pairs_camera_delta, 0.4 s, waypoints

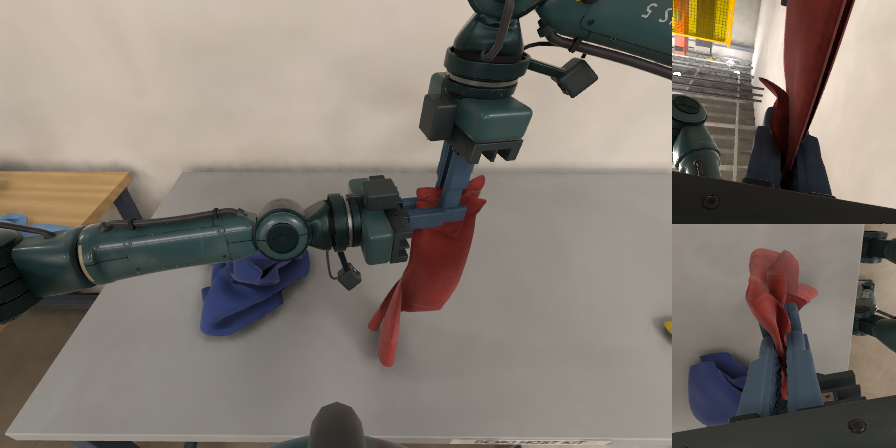R 132 -37 381, -1 75 66, 18 65 -74, 6. L 143 -19 399, 99 -12 12, -17 -65 74, 6. Base. Head 0 41. Camera 736, 0 -75 -66

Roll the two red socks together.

R: position x=+0 y=+0 z=+0 rotation rx=+0.1 ry=+0.1 rz=+0.3 grip=-1 | L: position x=+1 y=+1 z=-1 rotation rx=+0.0 ry=+0.1 rz=+0.1 grip=-6 | base forward=+0 left=+0 turn_left=+0.0
